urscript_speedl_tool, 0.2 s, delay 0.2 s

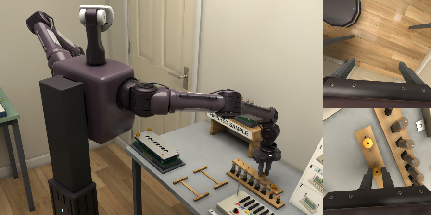R 467 898 1240, 0 100 0, -97 0 -24, 22. L -449 775 1740, 0 100 0, -77 0 64, 110. Base. Camera 1741, 0 42 91, 100 -1 0

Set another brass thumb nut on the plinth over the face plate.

speedl(in_tool([-0.074, 0.149, -0.121, 0.00, 0.00, 0.00]), a=5) # right
rq_move(230) # right
speedl(in_tool([0.000, 0.000, 0.000, 0.00, 0.00, 0.00]), a=5) # left
rq_move(0) # left
set_base([0.000, 0.000, 0.00])
